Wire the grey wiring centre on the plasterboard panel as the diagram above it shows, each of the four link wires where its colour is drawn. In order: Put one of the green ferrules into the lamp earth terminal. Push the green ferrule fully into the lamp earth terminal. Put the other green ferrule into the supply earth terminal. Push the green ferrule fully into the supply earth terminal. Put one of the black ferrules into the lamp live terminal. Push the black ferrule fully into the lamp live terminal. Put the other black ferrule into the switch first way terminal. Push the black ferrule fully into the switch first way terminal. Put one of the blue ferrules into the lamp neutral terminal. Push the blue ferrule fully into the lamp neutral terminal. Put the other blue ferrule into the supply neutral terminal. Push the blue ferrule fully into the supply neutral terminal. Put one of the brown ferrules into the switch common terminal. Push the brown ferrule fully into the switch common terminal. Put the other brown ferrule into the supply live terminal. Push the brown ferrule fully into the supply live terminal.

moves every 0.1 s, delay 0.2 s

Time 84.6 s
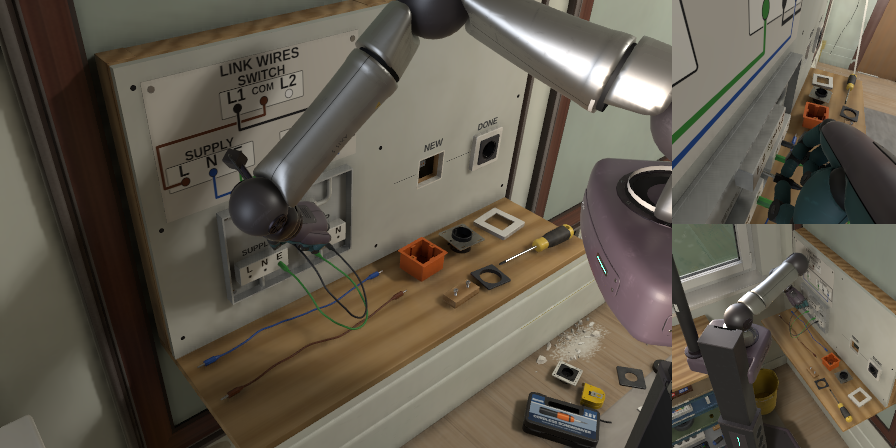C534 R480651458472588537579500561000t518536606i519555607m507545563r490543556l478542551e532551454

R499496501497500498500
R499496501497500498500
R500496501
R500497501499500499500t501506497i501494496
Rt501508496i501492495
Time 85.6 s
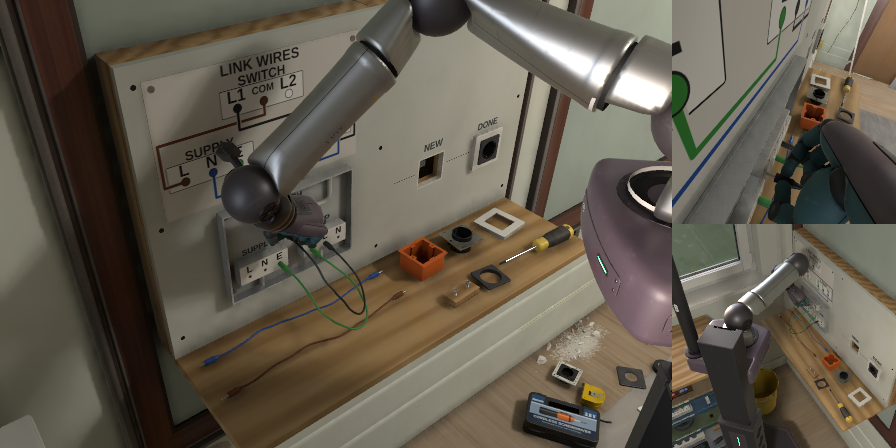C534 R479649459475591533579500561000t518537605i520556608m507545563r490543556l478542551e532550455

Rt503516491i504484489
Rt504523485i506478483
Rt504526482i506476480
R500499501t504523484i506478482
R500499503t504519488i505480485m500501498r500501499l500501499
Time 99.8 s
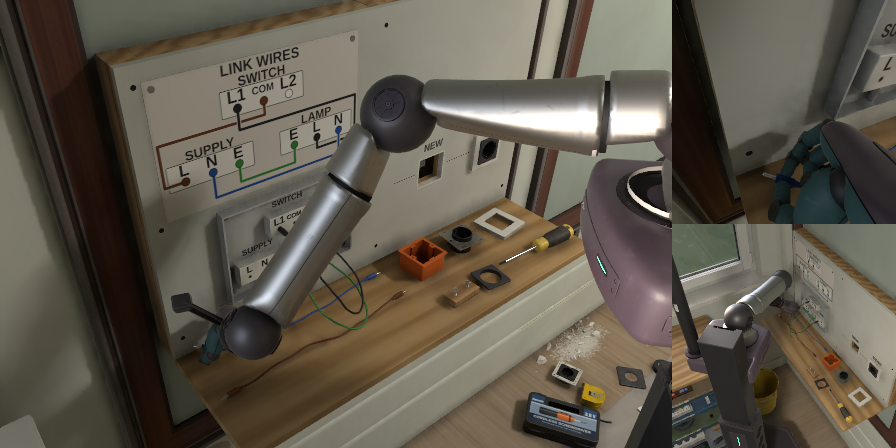C534 R445690434450587505510500599000t518536606i519556607m506545563r490542556l478542551e520582434

R508483481
R510470472501495501500
R509462469502490502500
R505460474504484503500
R501463481505480504500
R498466488505477504500
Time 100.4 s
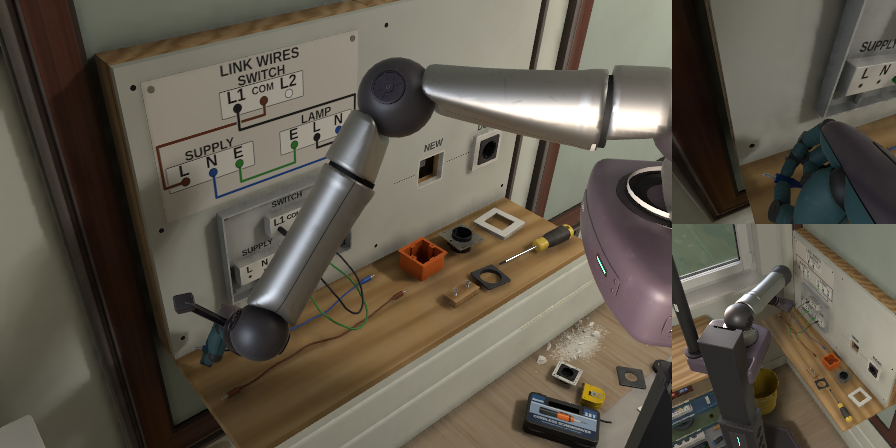C534 R447681425449586503504499600000t518536606i519556607m506545563r490542556l478542551e519571434

R497467491505476504500
R496467491506476505500
R496466491506477505500
R496464489507477505500
R496460488507478505500e509468506
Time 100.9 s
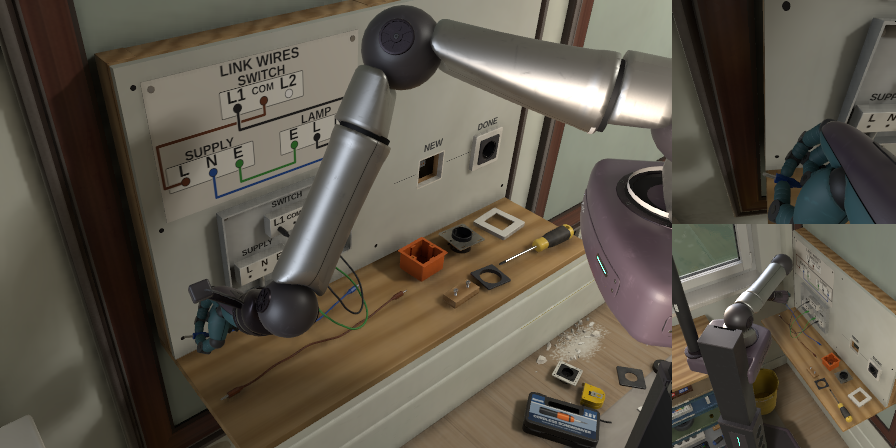C534 R446666419444583492472490595000t518536606i519556607m506545563r490542556l478542551e521557436

R497452484509479506500e510466504
R498445481510481508500e511462499
R499439477512486509500e510459491
R501436474513491509500
R502434472513496509500
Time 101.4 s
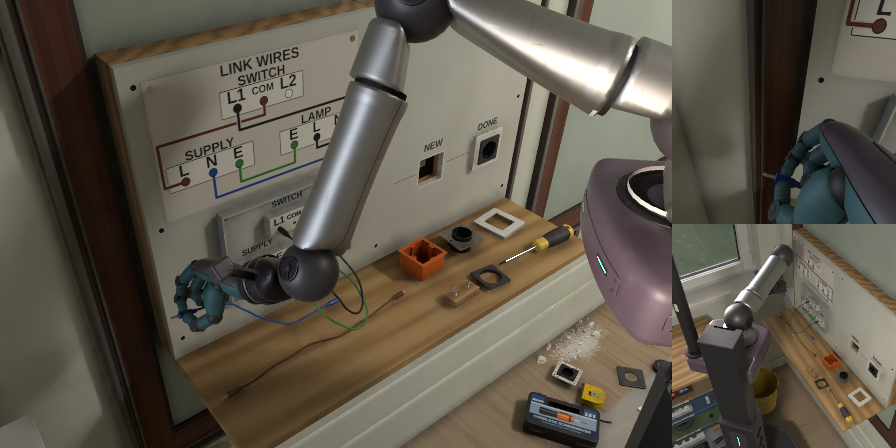C534 R444647413441579485446475580000t518536606i519556607m506545563r490542556l478542551e525541437

R503434473512498509500
R504439476510500508500t500508496i501493497r500501500
R505446481508500507500t501509495i502492496
R505457487t500506497i501495498
R505465490i501495497
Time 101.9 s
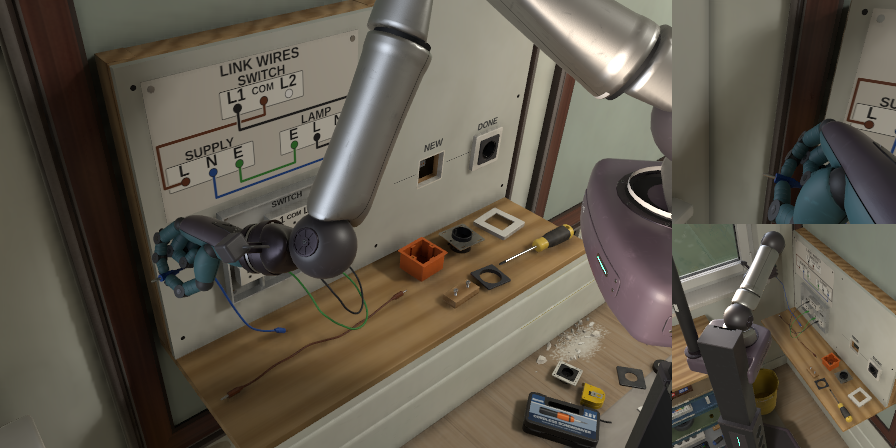C534 R444621402432573495446455571000t518536606i519556607m506545563r490543556l478542551e529525427

R505471494e512482499
R507476496500501500500
R515487504499504499500
R524501511497508498500
R534517521495512498500
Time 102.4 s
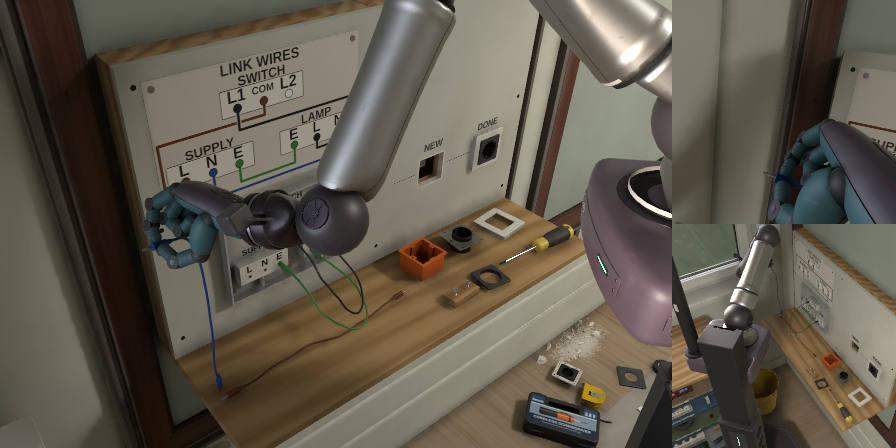C534 R446607398430572497448452570000t518536606i519556607m506545563r490543556l478542551e534517425

R541529529494516497500
R547533534493520497500
R549532537493522497500t501507497i501494497
R550528537493523498500t501508496i501493496e495515514
R550527537493524498500t501510495i501491495
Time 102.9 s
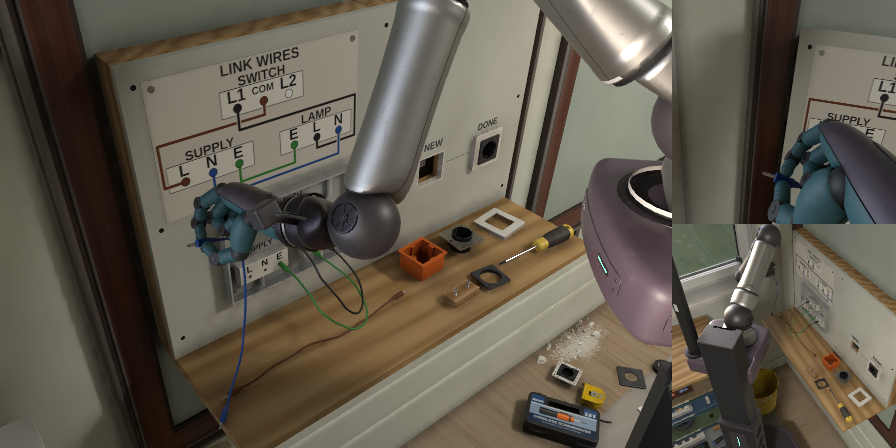C534 R459614407433574504459458581000t518536606i519556607m506545563r490543556l478542551e534518427

R550526537492524498500t501511494i502490494
R550526536492524498500t501512493i502489493
R550525536492524498500t501514492i501487492
R549525536492524498500
R545525536492523499500
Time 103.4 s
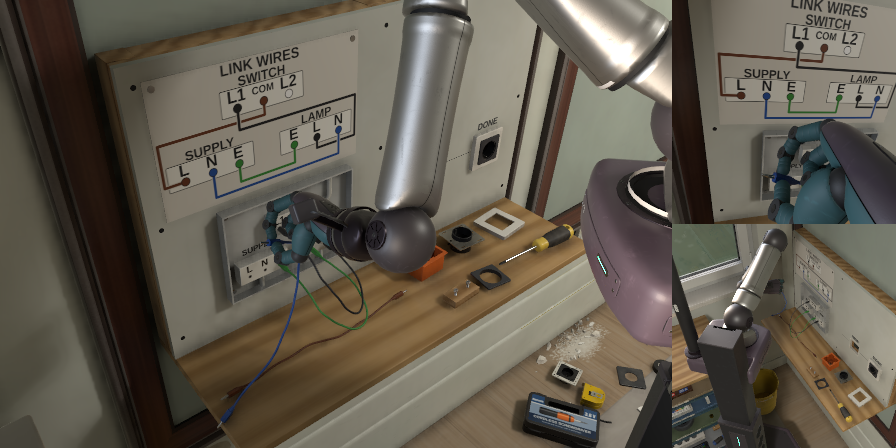C534 R480626423439577518488469594000t518537606i524555607m506545563r490543556l478542551e532524434

R540525534491523500500e504517528
R533525532490522501500t501509495i502491494
R527525530489522503500t500504498i501495497r499500499
R521525528488521504500
R518525527487521505500
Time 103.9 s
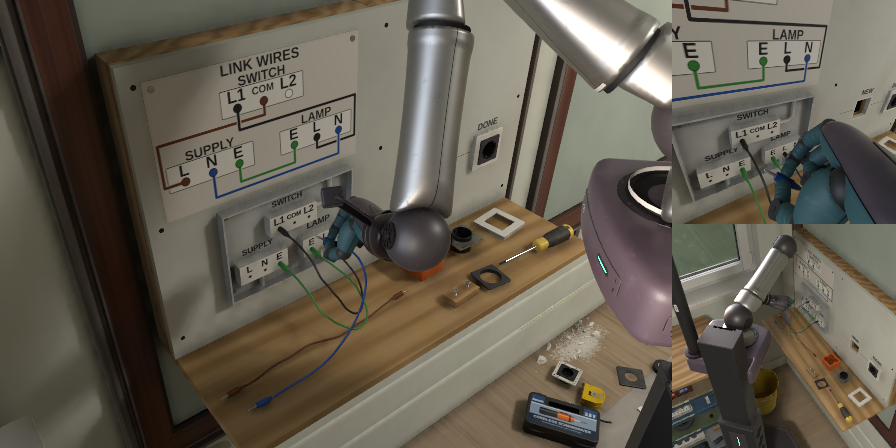C534 R498637437447581527520481596000t519537606i519556607m506545563r490543556l478542551e534530444

R516525527487521506500
R515525527487521506500
R515525527488521506500
R516525526488520506500
R515525526488520506500e522515531
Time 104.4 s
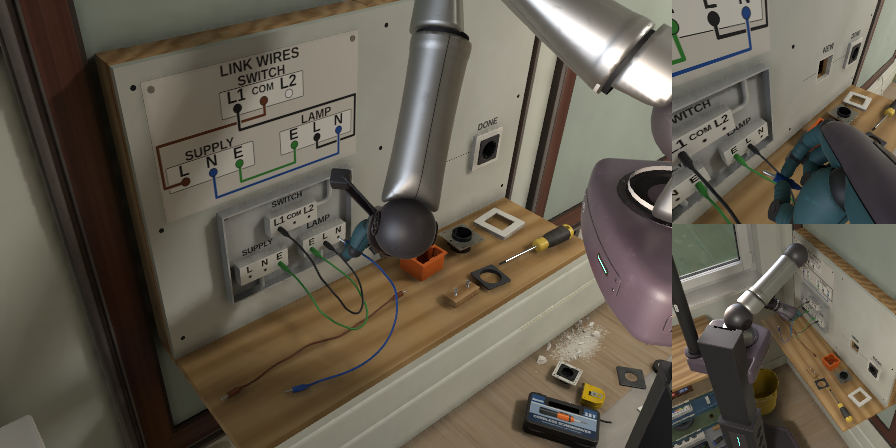C534 R506649450450582528552503585000t519537606i519556607m506545563r489543555l478542551e540538458

R515525527487520506500
R510527530488519505500
R504529532490516504500
R496527530493511503500
R492522525
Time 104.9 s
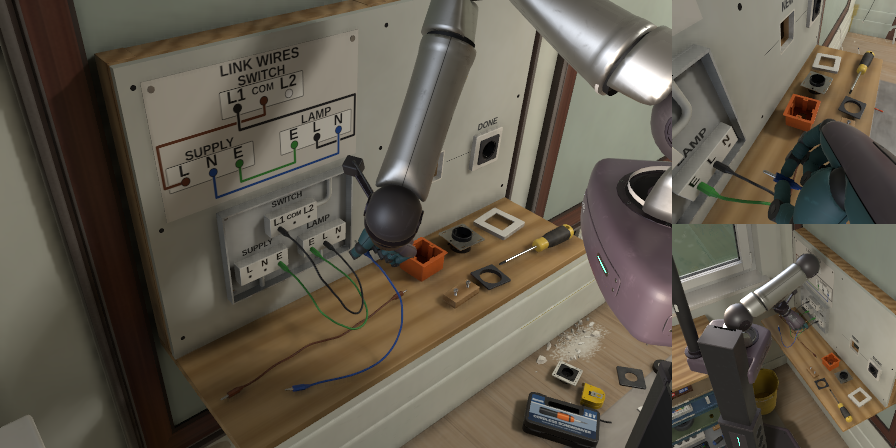C534 R511659460451582528571520567000t519537606i519556607m506545563r489543555l478542551e547543468

R493513516
R496506508
hold
hold
hold
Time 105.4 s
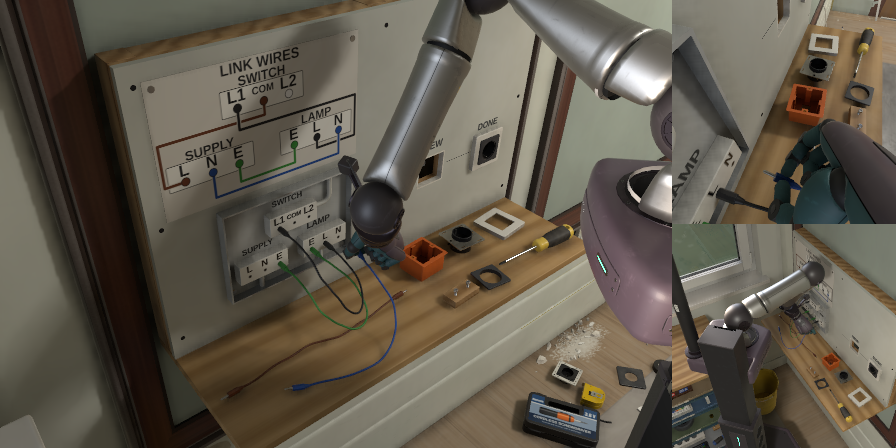C534 R509668470451583528577526558000t519537606i519556607m506545563r489543555l478542551e550549473

hold
hold
hold
R501499498
hold
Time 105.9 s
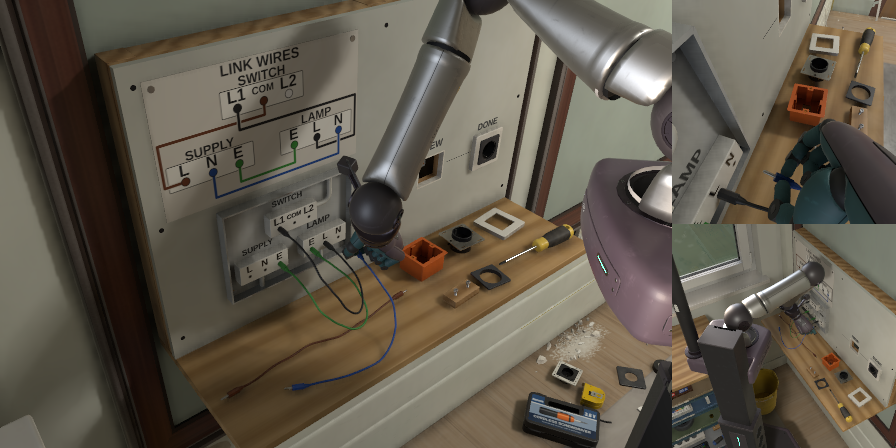C534 R509668470451583528577526558000t519537606i519556607m506545563r489543555l478542551e550549473

hold
hold
hold
hold
hold
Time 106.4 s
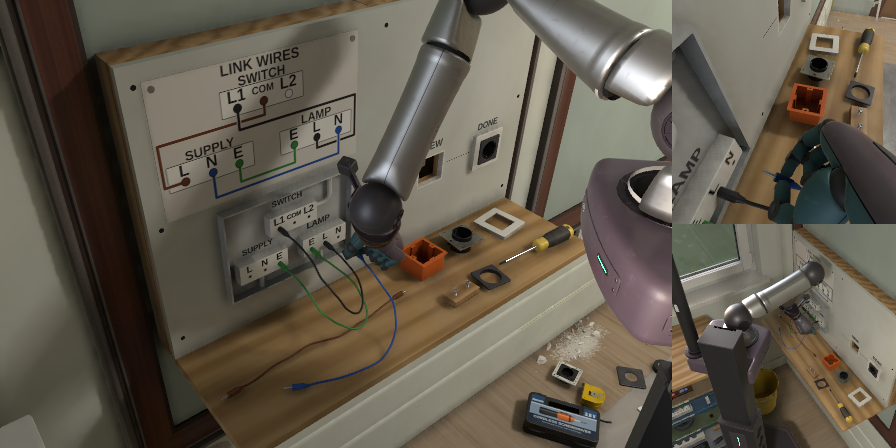C534 R509668470451583528577526558000t519537606i519556607m506545563r489543555l478542551e550549473

R501500500
hold
R499501502499501500500
R495502507498501499500
R491503512497501498500
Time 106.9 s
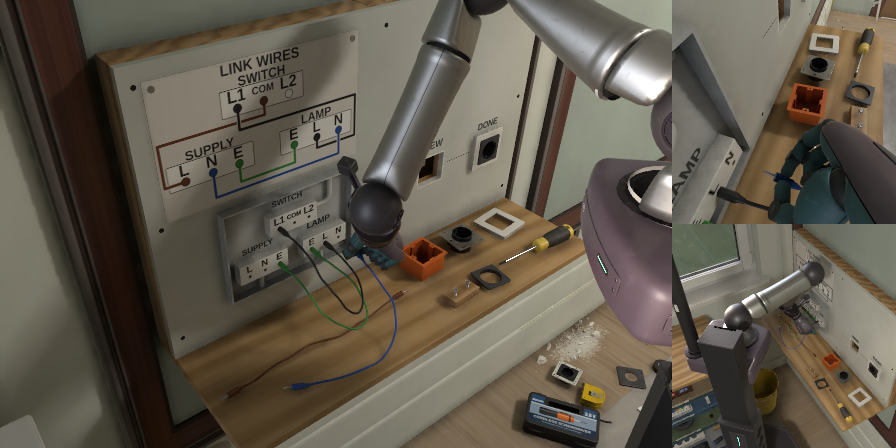C534 R509668470451583528577526558000t519537606i519556607m506545563r489543555l478542551e550549473

R489504515496501497500i501494496
R490503514
R493502510
R495500507t500507497i501494497
R497499505
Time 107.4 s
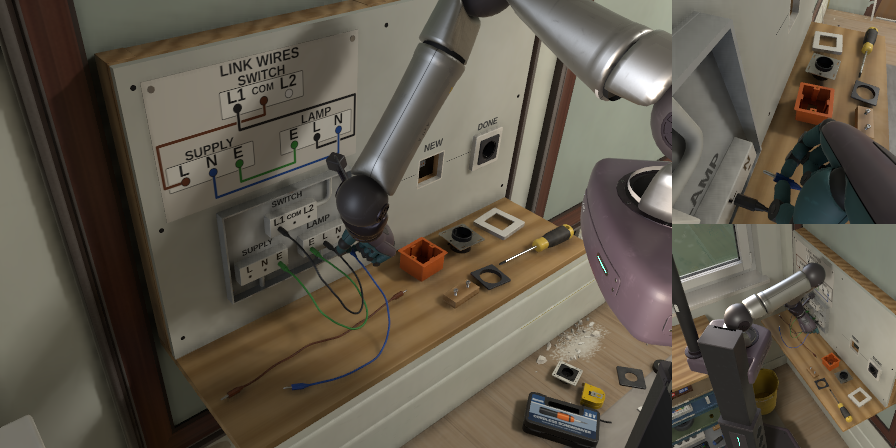C534 R505670475454585525579526556000t518536606i519556607m506545563r489543555l478542551e551550474

R497499504500500499500t501508496i502492496
R498498504499500499500t502510495i502490495
R498497504498500498500t502512494i502489493
R498496504498500498500t503513493i502487492
R498495503498499498500t503515492i502486491
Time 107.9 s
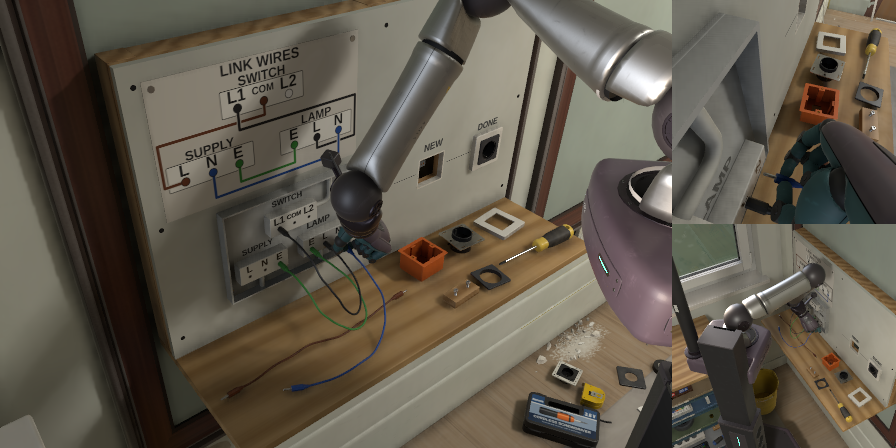C534 R504669476455586524578526556000t516537606i519556608m506545563r489543555l478542551e552550474

R500495502498499499500t503515491i501485490
R501494501498500499500t503514492i503486491
Rt502511494i502488493
Rt502513493i502487492
R501498500500500500500t503515492i503486491
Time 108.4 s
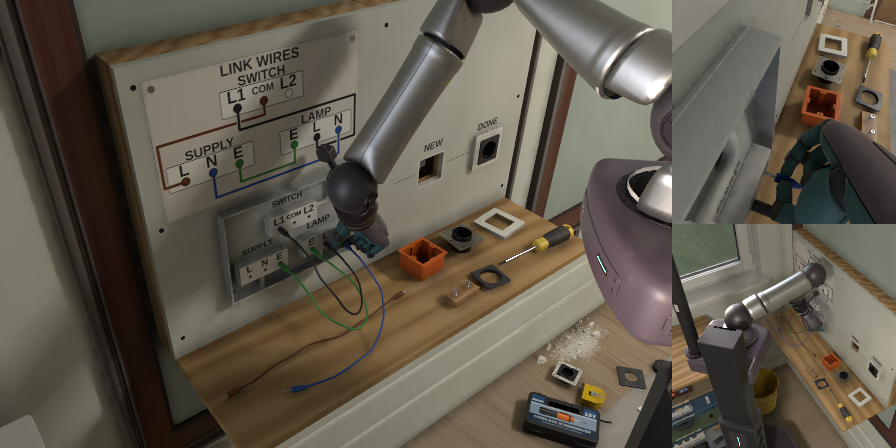C534 R503668477456587521578526556000t517537606i519556608m506545563r489543555l478542551e553548475

R500498500t503515491i502484490
hold
hold
hold
Rt504522484i505479483r500500501l500500501
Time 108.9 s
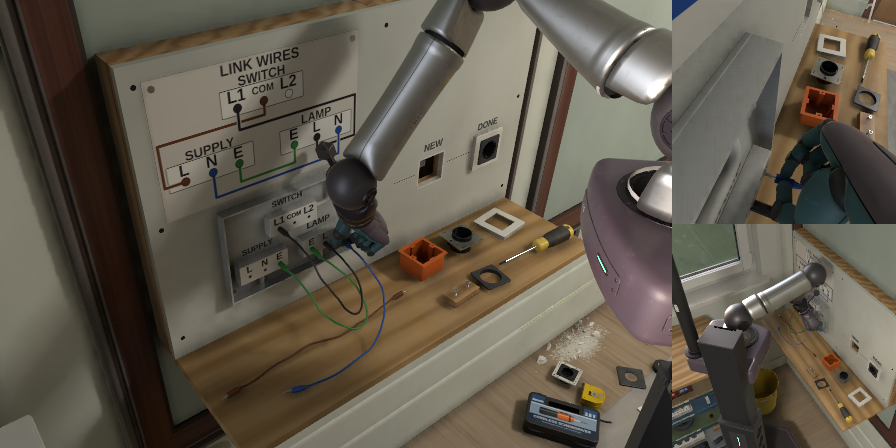C534 R503667477457588520579526556000t516537606i518555609m506545563r489543555l478542551e553548475

R500499501t506527479i507475478
R499499502t506527478i507474477
R499499503t506528477i507473476r500500499l501500500
R498498504
R497498505e502502502
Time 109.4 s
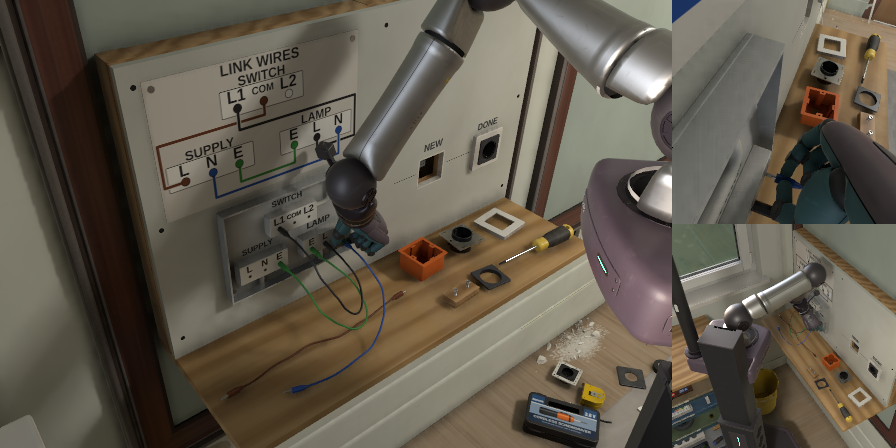C534 R503667477457588520579526556000t516538606i518556609m506545563r489543557l478542551e553548475

R497498506e503503503
R496498506
R496498507
hold
hold
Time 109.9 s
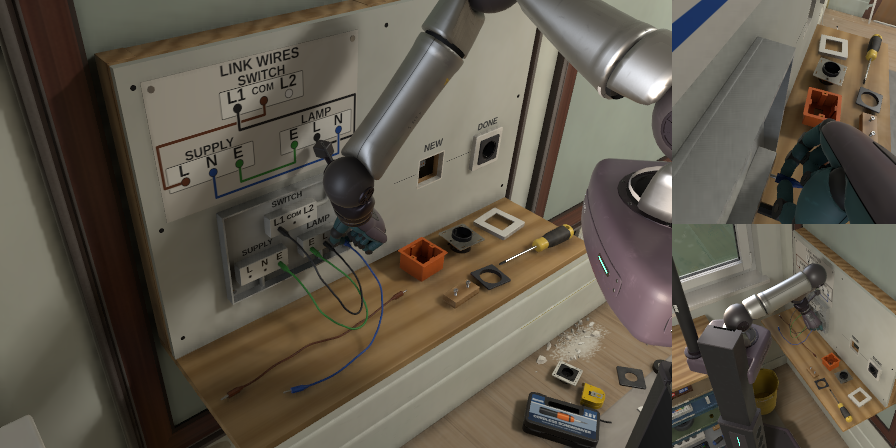C534 R502667478457588520579526556000t516539606i518556609m506545563r490543556l478542551e554549475

hold
hold
R500498501t503515491i503484490
R503498498t501500500i500499500
R506499493501499501500t500498500i500502500
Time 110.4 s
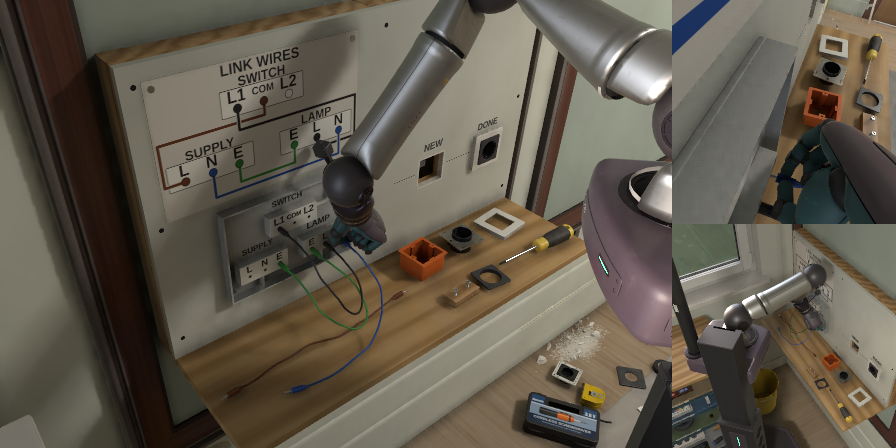C534 R502667478457588520579526556000t516538606i518556609m506545563r490543556l478542551e554549475

R510501489502498501500t500496500i499504500
R512503486502498501500t500495499i499506499m500499503r500499502l500499501
R511504486t501495500i499504499m500499507r501497503l500499503
R508502490t501498500i500502499m500498507r500498506l500499503
Ri500499499m500499507r500499504l501499506
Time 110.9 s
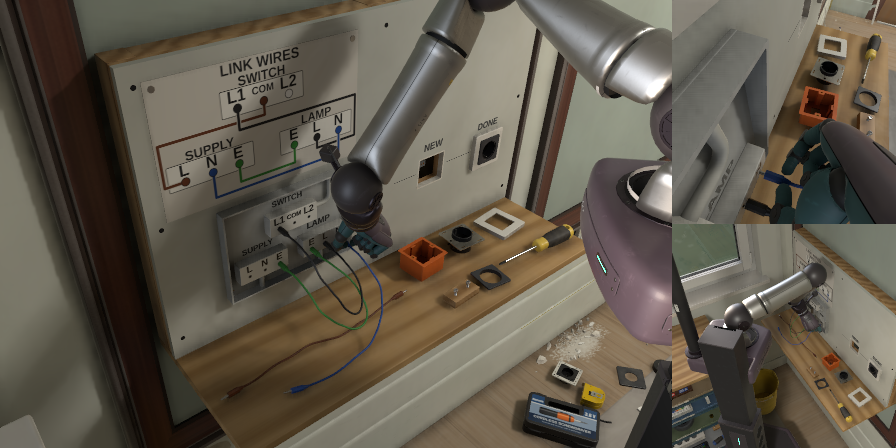C534 R505668475455587521577526558004t516534606i518561609m506544564r490542557l478541552e553548475

R502500498t501501500m500500505r500500503
Rm500500502r500500502l501499504
Rm500501502r500500502
Rr500500502
Rt500504500i501495500r500500503l500500501
R500499500
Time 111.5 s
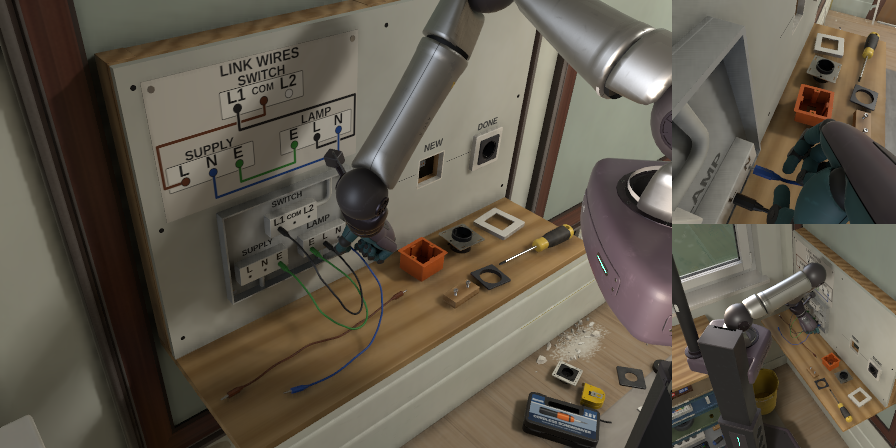C534 R506668474455587521577526558004t518533606i518561608m507543574r490540564l479539559e553548474

R500499501t500504500i501495500
Ri500495500
Ri500495500
R500500501t500502500i501495500
R499500502t500503500i500498500
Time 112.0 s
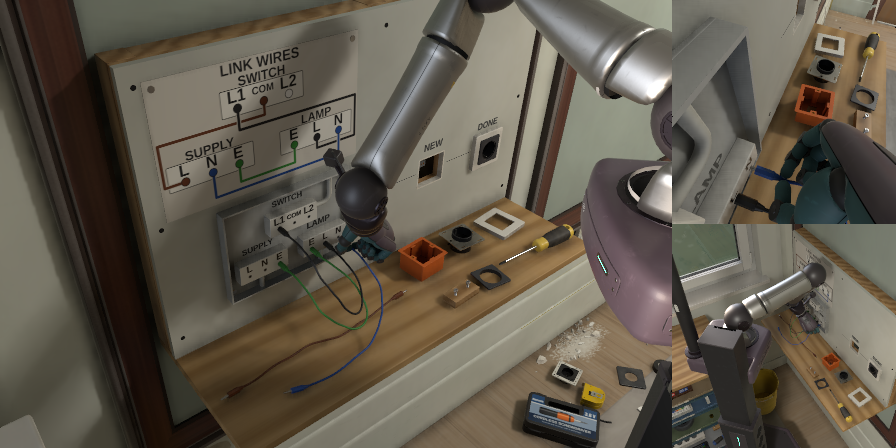C534 R506668474455587521577526558000t518537607i519554608m507544574r490540566l479539559e553548474

R498499503t500500499i500499499
R497499505t501508496i501492495m500500499r500500499l500500499
R496498506t502514491i503485490m500500497r500500497l500500497
R496498507t504519488i504482487l501500497
R495498509m500500497r500500497
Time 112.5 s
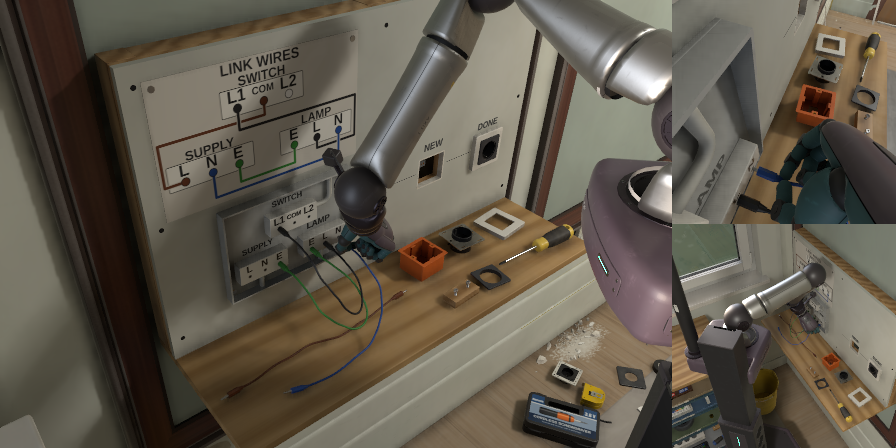C534 R505668474455587521577526558000t516538606i519552608m507544573r490540565l478539559e553548474

R494498510m500500497r500500497l501501498
R493498512m500500497l501501498
R492498513m500500497r500500497l500500498
R491498514t505517490m500500497r500500497l500500498
R490498514
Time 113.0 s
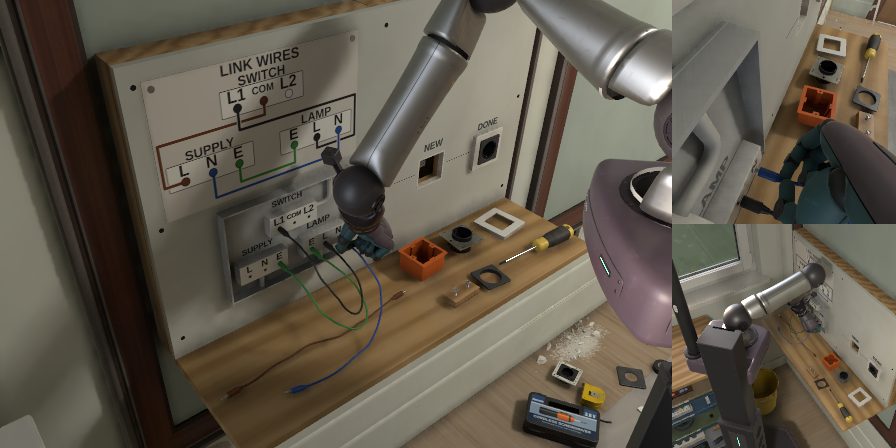C534 R505668475455587521577526558000t514540604i519552607m507544568r490540561l479540555e553549474

Rm500500497r500501498l500501498
R493499509
R496498506
R498499503m500501498r500501499l500501499
R501499500
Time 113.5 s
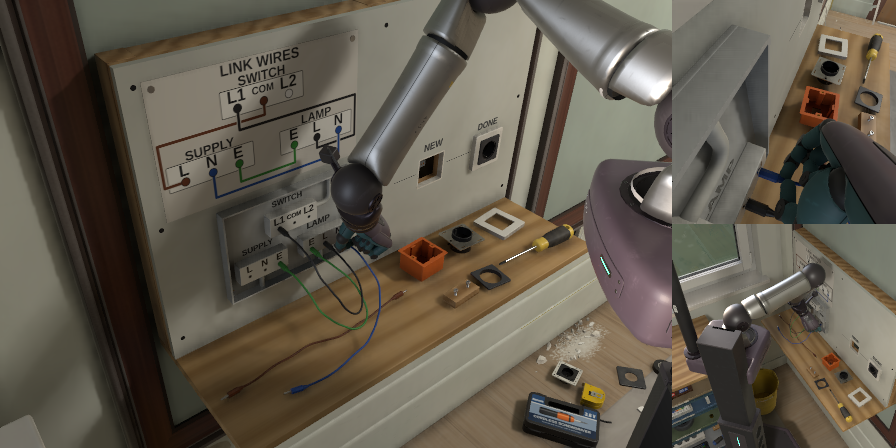C534 R504668476455587521577526558000t514540604i519552607m507544564r490541558l479541552e553549475

R502499498
R503500497r499501499l500500499
R503500496
R502499497t505516490i504483488r499501499
Rr500501499
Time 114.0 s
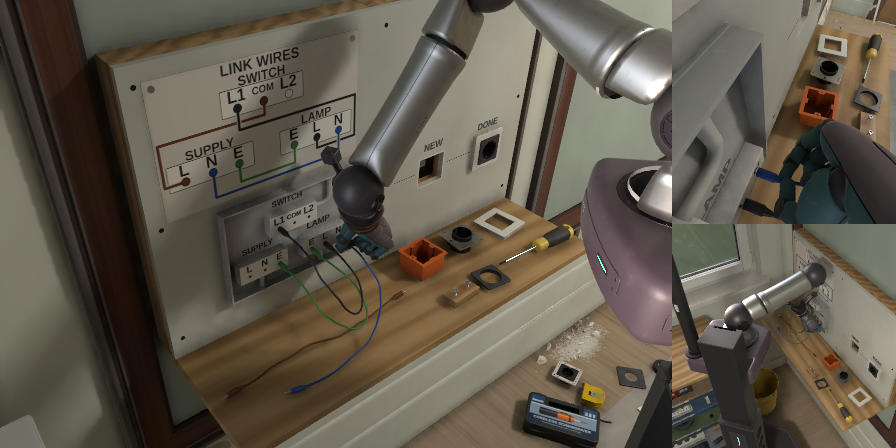C534 R505668476455587522577526558000t515541604i520550607m507545563r490542557l478542551e553548474

Rt505517490
hold
Rt505518489i504483487
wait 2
Rt504514491i503487490m500500502r500500502l500500501
Rt503503497i501499496m500499505r500497503l501498505
Rt502494501i499509500m499500507r500498506l501497506
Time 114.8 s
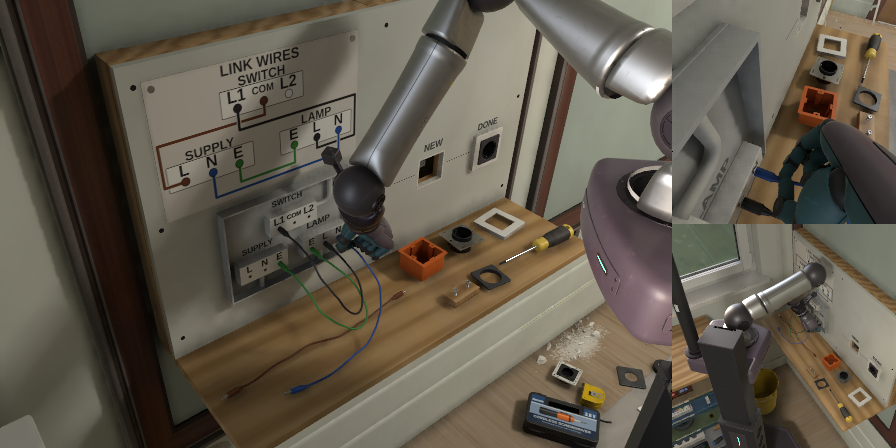C534 R505668475455587521577526558000t516541605i519550608m507545563r490543556l478542551e553548474

Rt502492501i499511500m499499509r500498508l501498506
Rt501492501i498509500
Ri499505501m500500502r500500504l500501503
Rt500499500i500501500m500500502l500500502
Ri500499500m500500501
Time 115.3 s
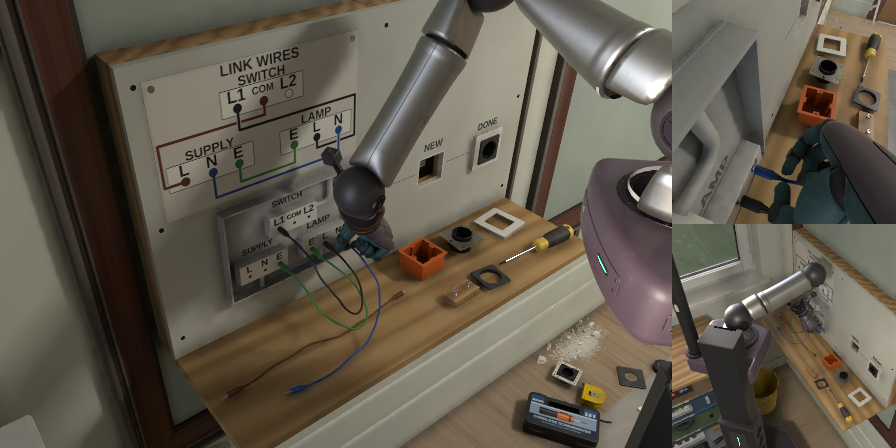C534 R505668475455587521577526558005t518533606i518561607m506544573r490540565l479539558e553548474

Ri500499500
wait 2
R507491496t500498500i500502500
R513483491500499500500
R522478478500497500500e509479499
R526481465501494500500e503483496
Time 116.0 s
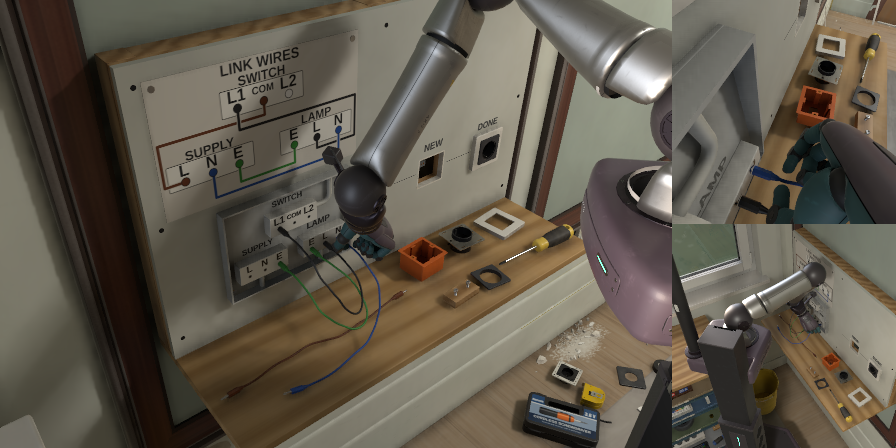C534 R506666474455587521577526558007t518532606i518563608m506544574r490540566l478539560e554546474

R522491456503488500500e491493491
R513502452504483500500e479504486
R504509453505478500500e472512483
R500512456505477500500
R497513460505476500500
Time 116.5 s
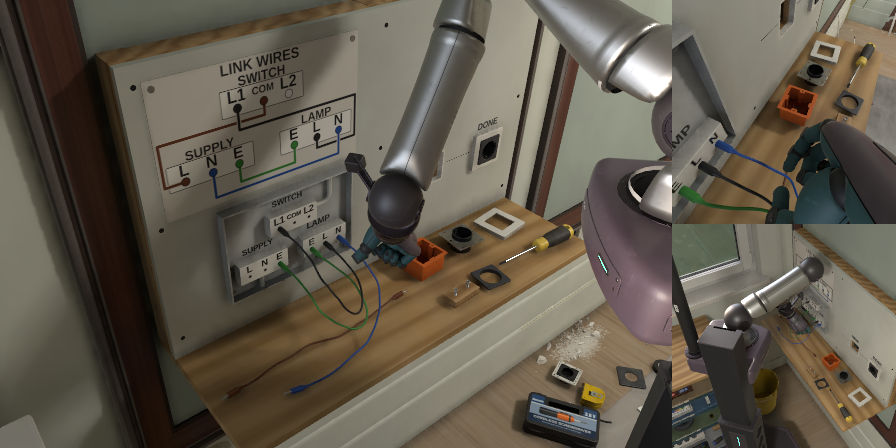C534 R513663457452586516565523572008t518531606i518563608m506544574r490540566l478539560e550544470

R494513463505476501500
R491514466505476500500
R489513468506476500500
R488513470506476500500
R487513471506475500500
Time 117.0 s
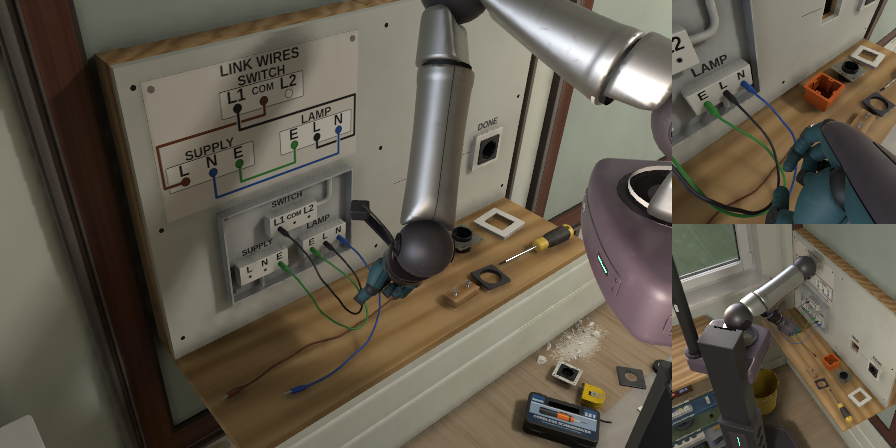C534 R510668443448585506540518590008t518531606i518563608m506544574r490540566l478539560e540549463

R486514473505476500500
R485513475505476500500e484515481
R483513477505476500500
R481513479505476501500
R479513481505475501500
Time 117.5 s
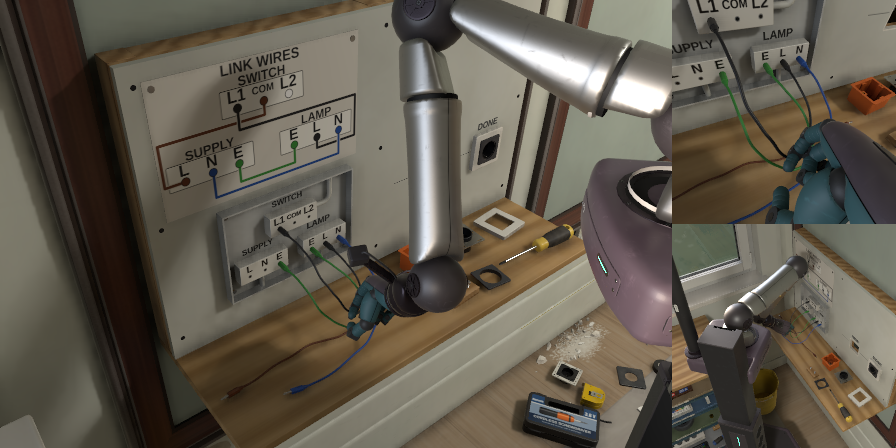C534 R503675430449586494502509600008t518531606i518563608m506544574r490540566l478539560e529557452

R478513483505476500500
R478512486505477500500
R479511489505479500500
R486507493503486500500
hold
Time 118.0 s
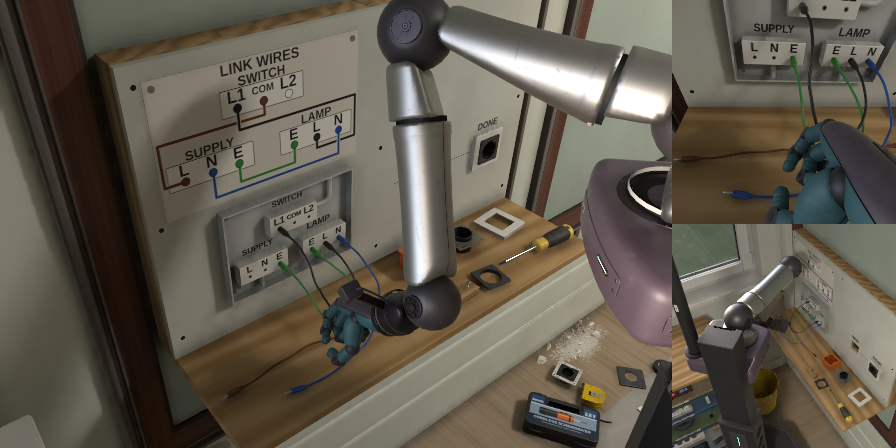C534 R495680423452586484472502596008t518531606i518563608m506544574r490540566l478539560e525559446

hold
hold
hold
hold
hold
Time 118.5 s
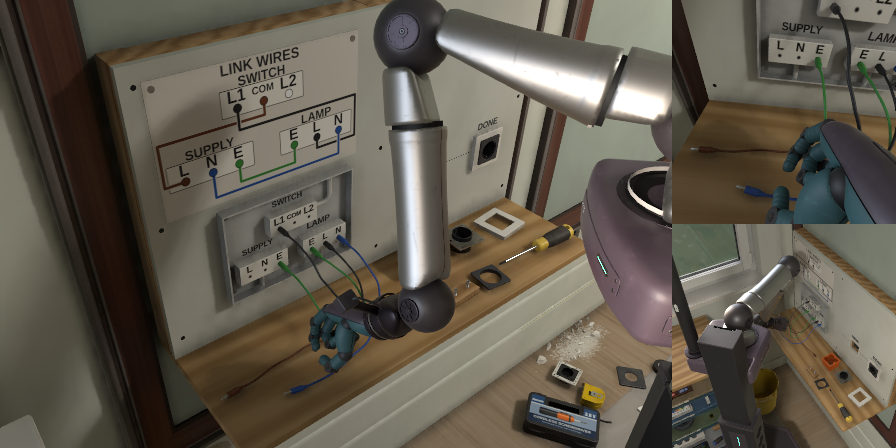C534 R492681421454587481463500593008t518531606i518563608m506544574r490540566l478539560e524560444

R500500501
hold
R501500501
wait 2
R496506499500498500500
R489514496500497500500
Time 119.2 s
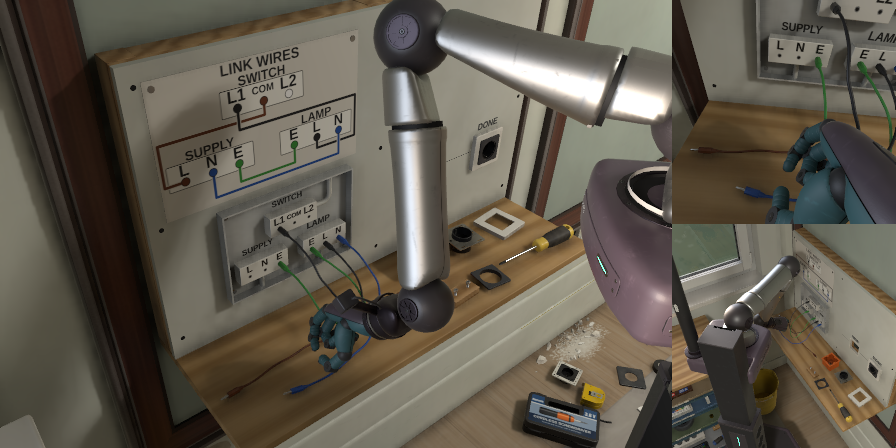C534 R492681422454587481463501593008t518531606i518563608m506544574r490540566l478539560e524560445

R482525493500495500500
R479531491500495500500
R482532492500495500500
R487528494
R492523497
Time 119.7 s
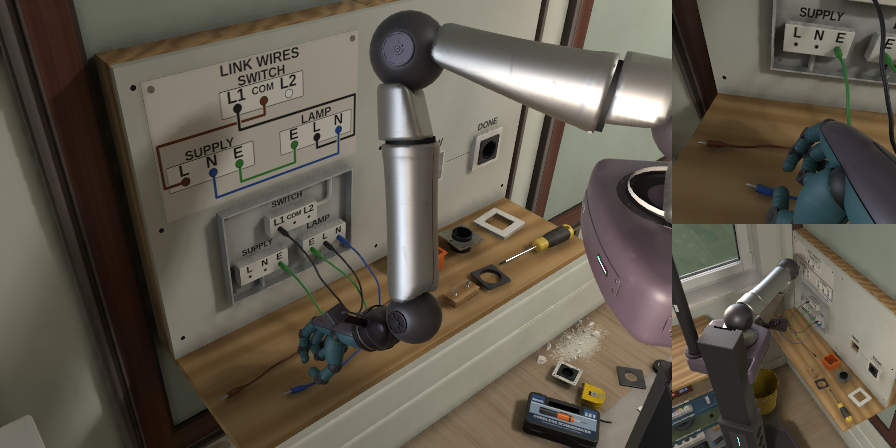C534 R487688420455587479459501591008t518531606i518563608m506544574r490540566l478539560e522565442

R496518498
R499512500
hold
hold
R501501500
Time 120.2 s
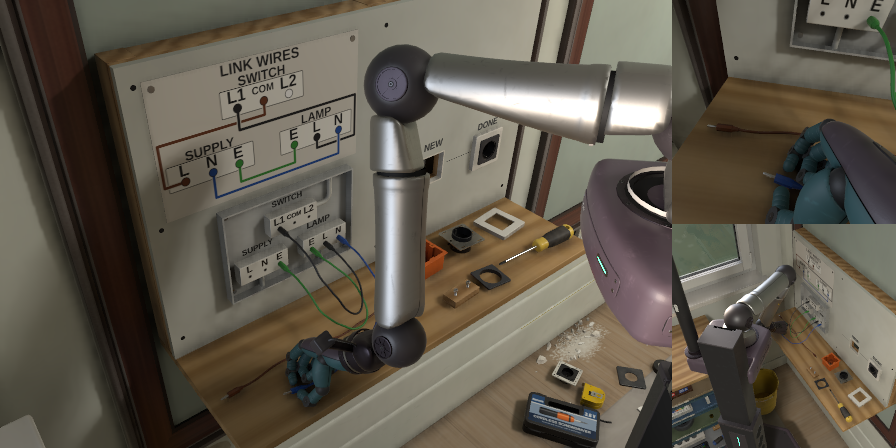C534 R483698418455587478456501590008t518531606i518563608m506544574r490540566l478539560e521574439

Rt499499501i499501501
hold
Rt500504501i500496501
hold
Rt500504500i501495500
R501501500500500500500t499503500i500495500
Ri500495500
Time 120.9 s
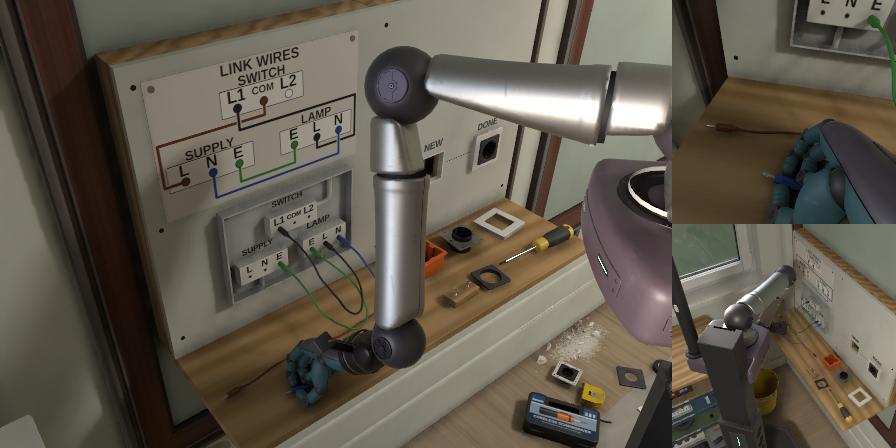C534 R483698418455587478456500590003t518534607i518560608m506544574r490540566l478539560e521574439

R501501500t499497500i500495500
Rt500500499i501498499
Rt500507496i501494496m500500498r500500498l501501498
Rt501513493i502490493m500500497r500500497
Rt501514493i502489493m500500497l501500497
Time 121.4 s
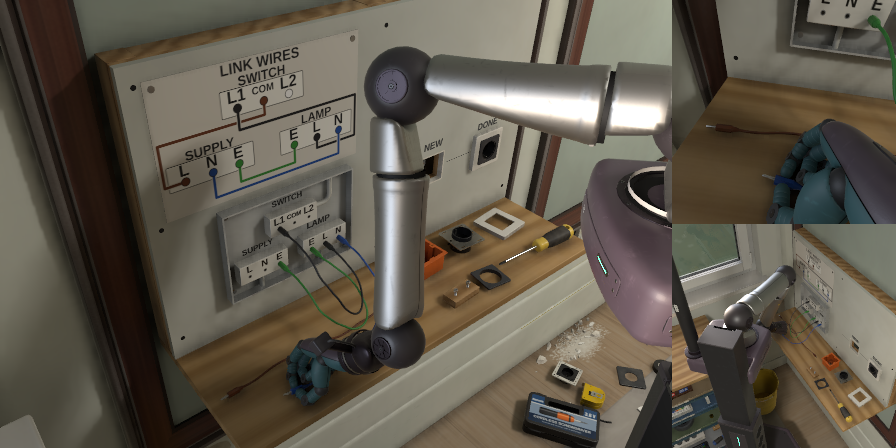C534 R482698418455587478456500590001t518534606i519555607m506544574r490540566l478539560e521574439

R502496500t501514493i502487493m500500497r500500497l501500497
R502488500m500500497r500500497
R501480500t501512494i501488493m500500497r500500497l500500498
R501477500t501508496i500492495m500500497r500500497l500500498
R501480500t501506497i499494497m500500497l500500498
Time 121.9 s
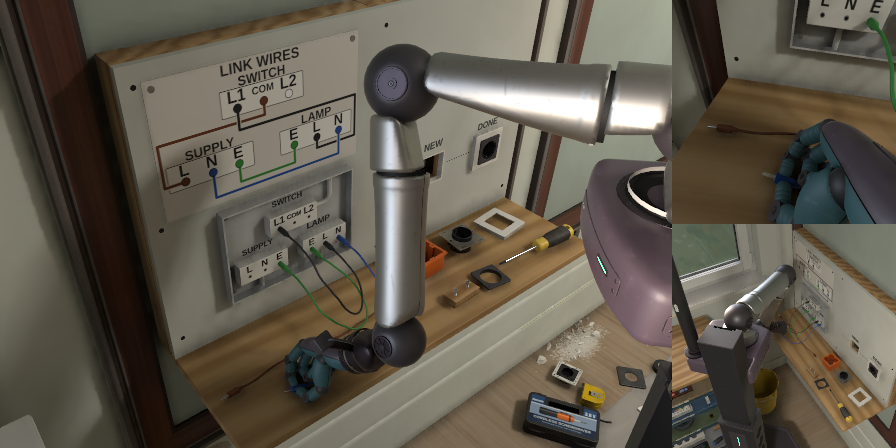C534 R483696418455587478456500590000t518536606i521555608m506544569r490540561l479540555e521573439

Rm500500497r500501497l500501498
Rm500500497l500501498
R501498500
Rm500501498r500501499l500501499
hold
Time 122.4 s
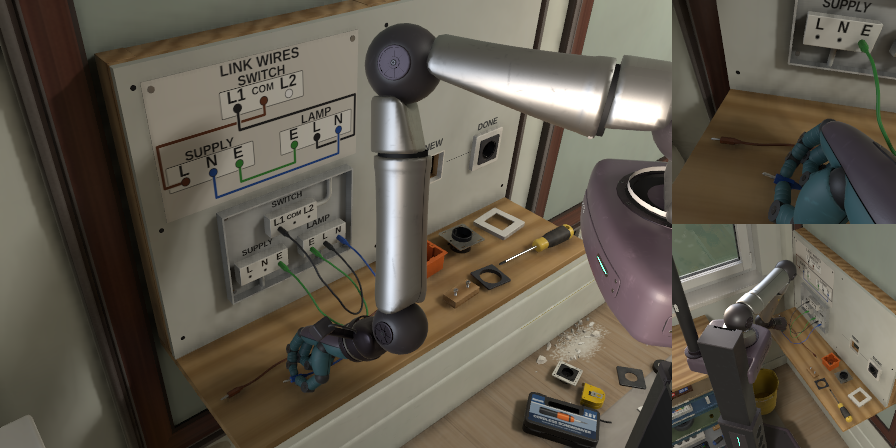C534 R483691418455587478456500590000t518536606i519555608m506544564r490541557l479541552e521567440

R501498500500501500500
R502490499502507500500t501506497r499501499l500501499e499495498
R504480497504514500500
R506473496506519499500
R507471497506522499500
R507472499506523499500t501507496i501493496r500501500
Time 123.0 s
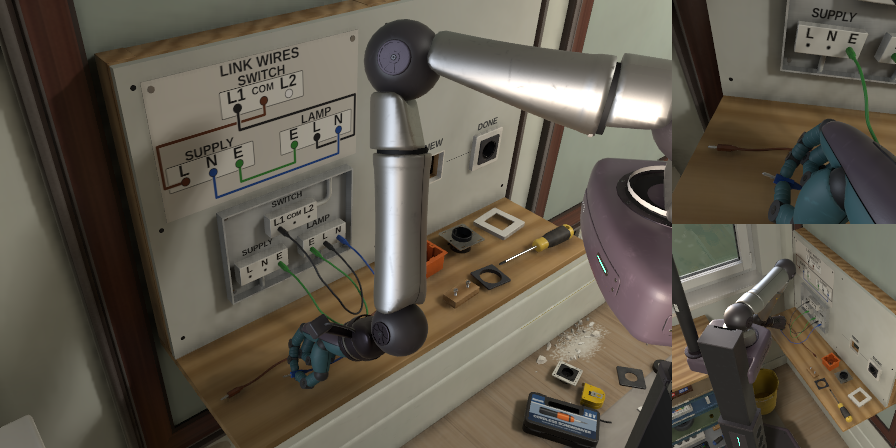C534 R483687418454587484465498594000t518536606i519555608m506545563r490542556l478542551e521566439

R506473502507524499500t502509495i502492494
R504476504507524498500t501511495i502490494
R502478507507524498500t501512494i502489493
R501481511506524499500t501513493i502487492
R500484514507524499500i502488492
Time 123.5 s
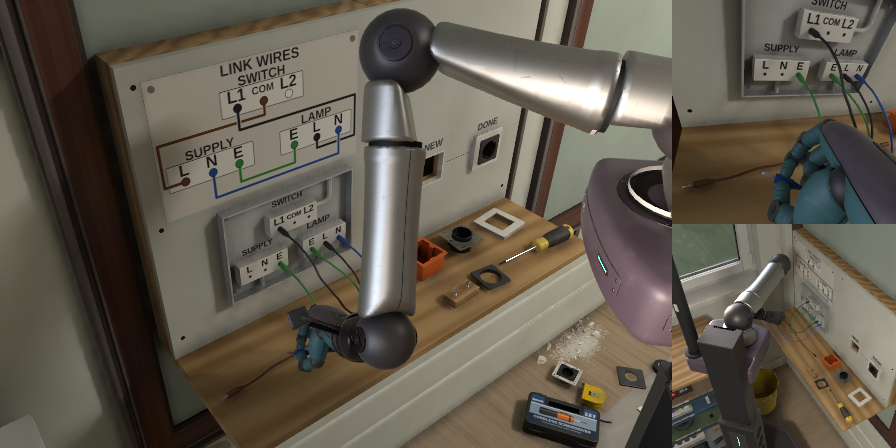C534 R485675419455588511501488599000t518536606i520555608m506545563r490543556l478542551e519560433

R499487517507524499500t501508496i500492495r500501499
R498488518507524499500t501505497i500495497e499508499
R498489519506524499500e499511500
R498489519506524499500e499512500
R497489520506524499500t501506497
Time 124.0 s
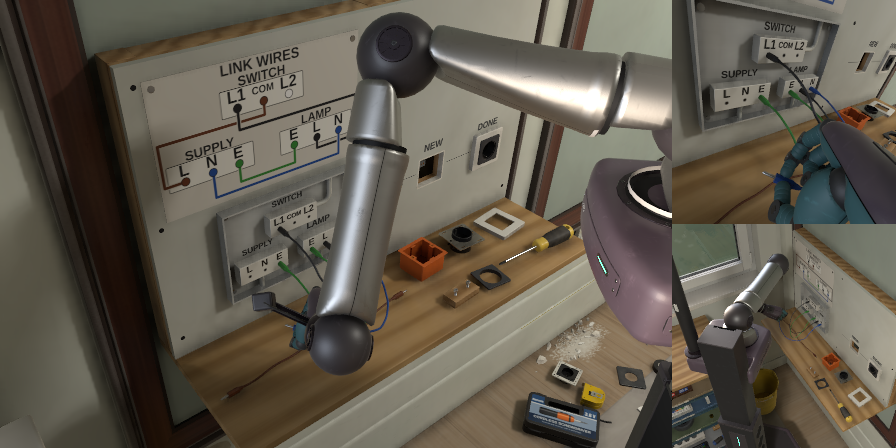C534 R485669427464587534535479591000t518536606i519555608m506545563r490544555l478542551e518562432

R497489520507524499500
R496489520507524499500
R496491521507523499500
R493495525506522499500e497513492
R489500529505520499500
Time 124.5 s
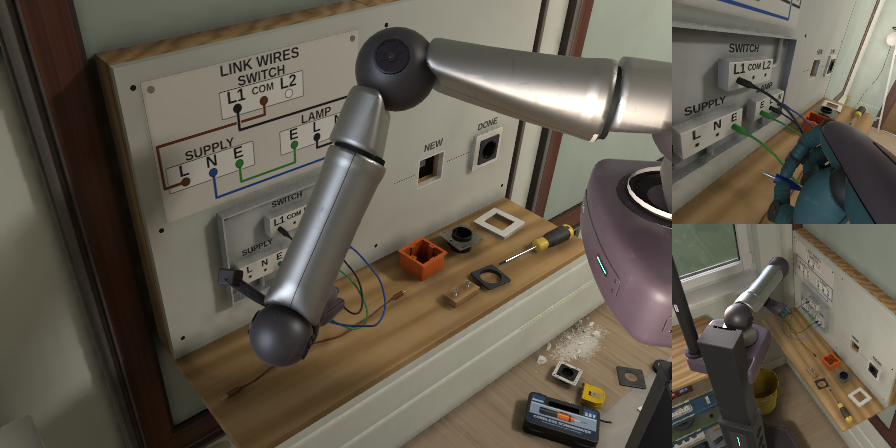C534 R484665435479584550561471574000t519536606i519555608m506545563r490544555l478542551e518566431

R486507529504514499500e497517488
R486511525502508500500t500507497i502493497e498519492
R491509516
R496505508
R499502503
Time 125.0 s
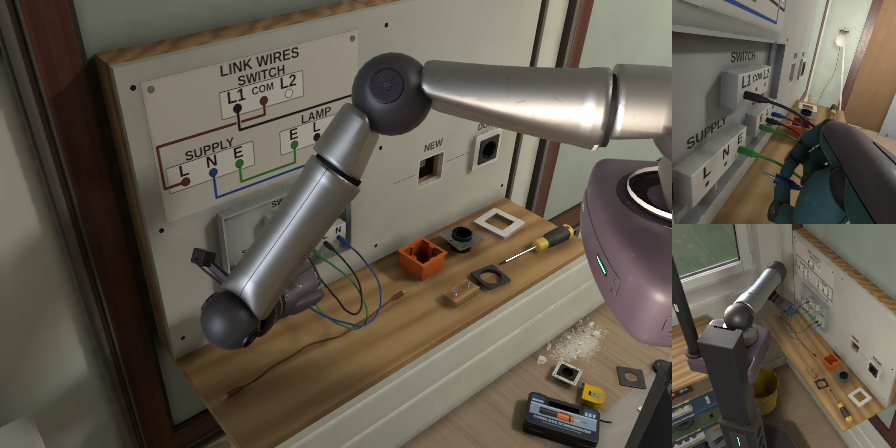C534 R479667446492581559575466557000t518536606i520555608m506545563r490544555l478542551e517572428

hold
hold
hold
hold
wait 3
R498500506499503499500
